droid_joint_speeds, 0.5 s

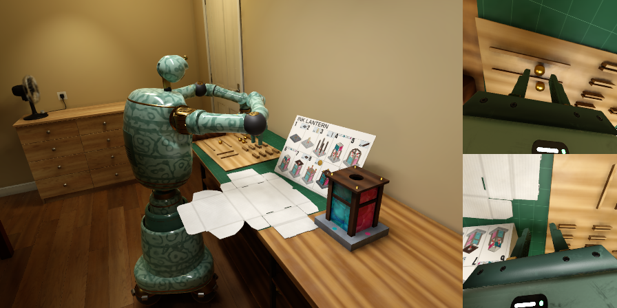R joints 103 60 -86 119 133 -117 -91, 441 -263 141, -1 0 -100, -17 99 0, 39. L joints 109 13 -116 62 135 -87 64, 617 113 62, 0 0 -100, -10 -100 0, 39. Torso joints 257. Base. Camera -351 -1405 660, 45 81 -39, 86 -51 -6

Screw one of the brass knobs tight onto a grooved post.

[0.00, 0.00, 0.00, 0.00, 0.00, 0.00, 0.00, 0.65, -0.10, -0.01, 0.00, -0.04, -0.07, 0.08, -0.04, 0.64, 0.000, 0.000, 0.000, 0.000]
